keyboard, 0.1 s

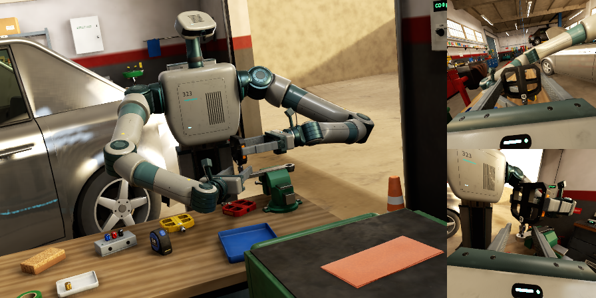R -5 435 1552, 42 0 91, 91 -1 -42, 56. L 2 362 1556, -95 0 -31, -31 0 95, 99. Base. Camera 1398, -3 22 97, 99 13 0

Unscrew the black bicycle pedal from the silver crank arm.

R> a9 s14 e3 L> r11 s2 x10
